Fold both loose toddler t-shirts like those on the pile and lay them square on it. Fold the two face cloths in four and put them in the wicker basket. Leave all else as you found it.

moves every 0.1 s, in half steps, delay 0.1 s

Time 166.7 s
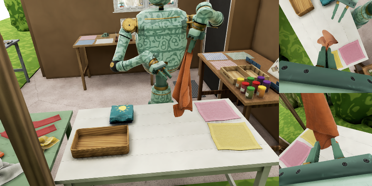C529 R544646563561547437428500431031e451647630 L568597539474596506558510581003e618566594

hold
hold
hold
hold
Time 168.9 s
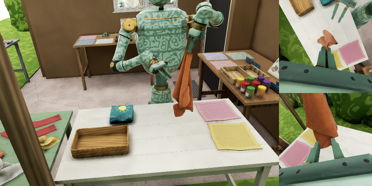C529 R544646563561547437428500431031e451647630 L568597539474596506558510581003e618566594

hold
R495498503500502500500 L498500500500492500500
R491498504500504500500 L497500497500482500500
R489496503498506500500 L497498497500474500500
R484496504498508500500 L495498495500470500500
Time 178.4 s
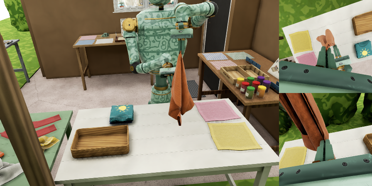C529 R546648539509546412401500490002e488652628 L556597532498596473410511543003e608550597

hold
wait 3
Re492496490
R502498500e470486464
R500496500e452474443
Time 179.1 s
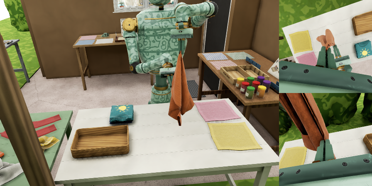C529 R546648539509546412401500490002e488652628 L556597532498596473410511543003e608550597

Re450464436
R500498498500500498500e453456433
R502498500e459450434
R502496500e465444436
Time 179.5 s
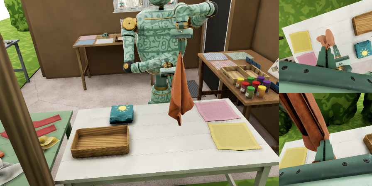C529 R546648539509546412400500490002e477644614 L555597532498596473410511543003e608550597

Re470440439
R500498500e476434440
R502498500e483430444
R502496500e489424446
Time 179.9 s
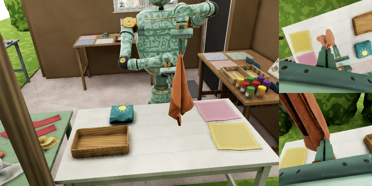C529 R546648539509546412400500490002e470631601 L556597532499596473410511543003e608550597

Re496422450
R501498502e501420455
R500496508504498499500e499442471 L501498502502506500500
R496494516508496500500e490472489 L505498503502516500500e512498503
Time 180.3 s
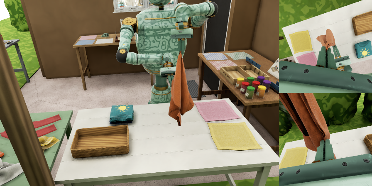C529 R546648540508547412400499490002e469614590 L556597532498596473411511544003e608550597

R494492525512492503500e482486498 L509500506502524500500
R492490531516490504500e480486499 L511498507502530500500
R492488533517492504500e482486498 L511500507502534500500
R490488531516492504500 L511502505502536500500
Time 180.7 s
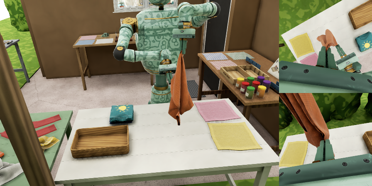C529 R544646545512556418401499484002e466609589 L557597533493597476421509561003e612551597

R493486529516490504500 L513502505504536501500
R492486531517490504500 L513500505504534499500
R492484531517490504500 L511502505502534499500
R492482531517490504500 L511504507502536500500
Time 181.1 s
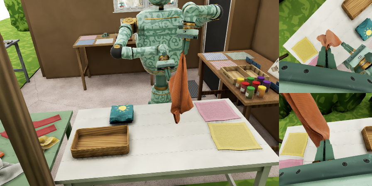C529 R542644552516566427403498477002e461606588 L560598534487597481440508580003e616554596

R495484530517492504500 L511502507502536500500
R495484530516492504500 L513502505502534500500
R495482530516490504500 L513502505502534500500
R495480530517490504500 L511504505504534499500
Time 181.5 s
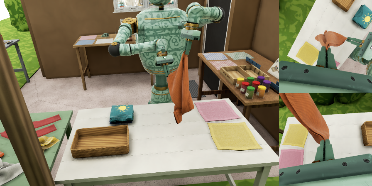C529 R541640559519575436405498470002e458602588 L563599535482597486463506593003e619558596

R495480528517490504500e491466494 L511504505502534499500
R497480528517490504500e493468494 L511504505502536500500
R499478529517490506500 L513506505500536498500
R500478527516490508500 L513504505501534496500
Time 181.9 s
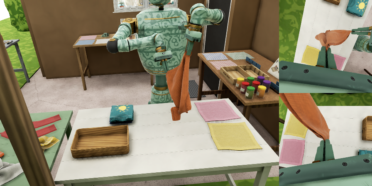C529 R540636565520583448407500463002e457596587 L565600535479598494490504599003e619561595

R499478529516490508500 L513506505500534494500
R499474529516490508500e506456493 L511508505500534494500
R500472527516490508500e508452494 L511510505500534494500
R500472527516490508500 L513510505500534494500
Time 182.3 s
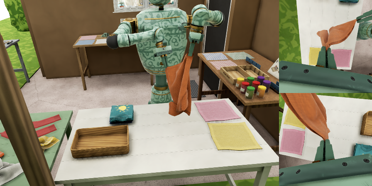C529 R539630571518590460410499456002e457588585 L568601536482598499516504599003e619564594

R500470527516490510500 L514512503500534494500
R500468527516490510500 L514512503499534496500
R500468527516488508500 L513514505499534496500
R500468525516488508500 L513514505500534494500
